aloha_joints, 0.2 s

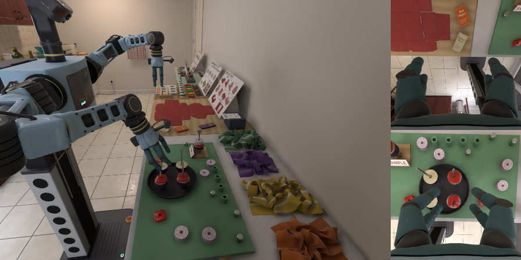R joints 108 77 -113 139 -115 71 -25, 426 -243 1034, 44 1 -90, 3 -100 0, 54, tips 19 -35 131, 19 35 131, -19 35 131, -19 -35 131. L joints 142 69 -123 114 112 -98 131, 402 305 1170, 0 0 -100, 0 -100 0, 112, tips 19 66 131, 19 -66 131, -19 -66 131, -19 66 131. Torso joints 763. Base. Camera 455 -787 1444, 13 87 -48, 99 -14 2
[2.485, 1.196, -2.155, 1.985, 1.963, -1.709, 2.292, 1.00, 0.019, 0.066, 0.131, 0.019, -0.066, 0.131, -0.019, -0.066, 0.131, -0.019, 0.066, 0.131, 1.884, 1.345, -1.967, 2.426, -2.007, 1.243, -0.436, 0.49, 0.019, -0.035, 0.131, 0.019, 0.035, 0.131, -0.019, 0.035, 0.131, -0.019, -0.035, 0.131, 0.763, 0.000, 0.000, 0.000]

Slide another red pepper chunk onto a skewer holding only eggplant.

[2.485, 1.196, -2.154, 1.986, 1.963, -1.709, 2.294, 1.00, 0.019, 0.066, 0.131, 0.019, -0.066, 0.131, -0.019, -0.066, 0.131, -0.019, 0.066, 0.131, 1.898, 1.566, -1.951, 2.415, -1.948, 1.193, -0.744, 0.49, 0.019, -0.036, 0.131, 0.019, 0.035, 0.131, -0.019, 0.036, 0.131, -0.019, -0.035, 0.131, 0.763, 0.000, 0.000, 0.000]
